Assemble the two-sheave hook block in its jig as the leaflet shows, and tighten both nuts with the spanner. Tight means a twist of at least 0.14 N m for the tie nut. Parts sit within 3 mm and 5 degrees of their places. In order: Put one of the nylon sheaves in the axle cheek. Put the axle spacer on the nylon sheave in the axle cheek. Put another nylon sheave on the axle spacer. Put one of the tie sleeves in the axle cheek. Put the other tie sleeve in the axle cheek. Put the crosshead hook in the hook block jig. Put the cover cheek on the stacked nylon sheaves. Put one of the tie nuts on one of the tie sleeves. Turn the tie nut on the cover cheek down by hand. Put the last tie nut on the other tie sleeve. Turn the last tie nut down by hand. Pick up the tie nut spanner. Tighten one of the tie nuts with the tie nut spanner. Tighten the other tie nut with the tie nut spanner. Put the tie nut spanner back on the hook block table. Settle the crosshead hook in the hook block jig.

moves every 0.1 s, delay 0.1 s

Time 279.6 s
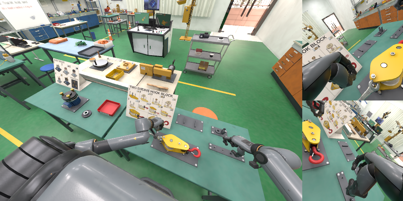C547 R620657299500600500480500598015t517525608i526568609m506543575r487540567e608595190 L519667336515599499435509425000t517455620i524448622m506450620r487462560e415610280

R496499503
L500500500
hold
R502500499
L499500500
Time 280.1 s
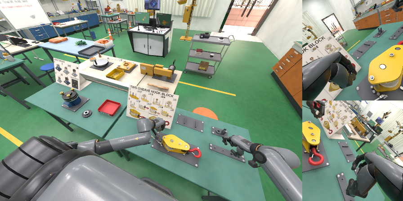C547 R620657299500600500480500598015t517525608i526568609m506543575r487540567e609595190 L520667336516599499435510425000t517455620i524448622m506450620r487462560e416610280

hold
L498500500
hold
hold
hold
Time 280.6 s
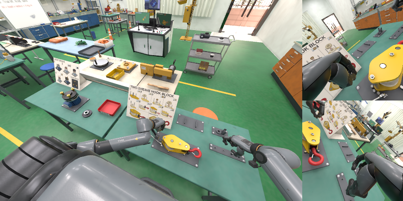C547 R621657299500600500480500598015t517525608i526568609m506543575r487540567e609595190 L520667336516599499435510425000t517455620i524448622m506450620r487462560e416610280

R499500500
Lt504483490i499510495
Lt503493497i500495503m500509490
Lt499520506i502475507m500512475r500500502
Lt496547505i505452503m500508462r500499504
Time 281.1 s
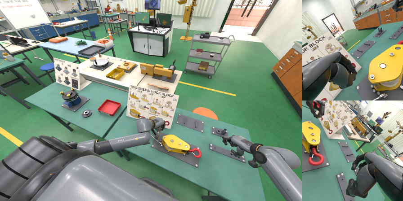C547 R621657299500600500480500598015t517525608i526568609m506543575r487540567e609595190 L520667336516599499435510425000t519456620i525440625m506456612r487462560e416610280

Lt497551503i505453498m500501467r500498506
Lt500539498i503470495m500494479r500498505
Lt502522495m500496491
Lr500499502
hold
